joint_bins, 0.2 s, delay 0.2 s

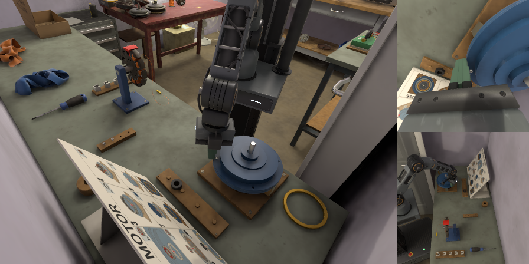R joints -10 38 94 0 47 -16, 546 84 91, 0 0 -100, -44 90 0, 0. Torso joints 493. Base. Camera 943 213 547, -67 -29 -68, -44 89 5

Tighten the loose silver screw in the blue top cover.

126 137 112 128 135 130 0 128 128 128 128
